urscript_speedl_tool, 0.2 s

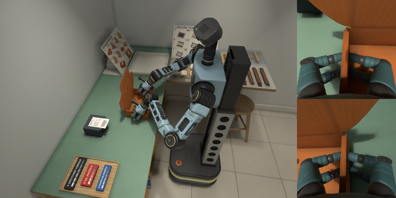R -106 998 1130, -65 76 0, 15 12 98, 3, tips 19 -11 107, 19 8 105, -19 10 106, -19 -10 105. L -139 1009 903, -61 80 3, 13 6 99, 3, tips 19 9 106, 19 -10 107, -19 -10 108, -19 9 107. Base. Camera 1027, -2 68 73, 100 3 0

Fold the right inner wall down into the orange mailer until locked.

speedl(in_tool([-0.003, 0.000, -0.002, -0.08, 0.00, -0.06]), a=5) # right
rq_move(255) # right
set_thumb([0.000, -0.006, 0.001]) # right
set_index([0.000, 0.014, 0.013]) # right
set_middle([0.000, 0.008, 0.009]) # right
set_ring([0.000, -0.009, 0.008]) # right
speedl(in_tool([0.000, 0.000, 0.000, 0.00, 0.00, 0.00]), a=5) # left
rq_move(255) # left
set_thumb([0.000, 0.000, 0.000]) # left
set_index([0.000, 0.000, 0.000]) # left
set_middle([0.000, 0.000, 0.000]) # left
set_ring([0.000, 0.000, 0.000]) # left
set_base([0.000, 0.000, 0.00])
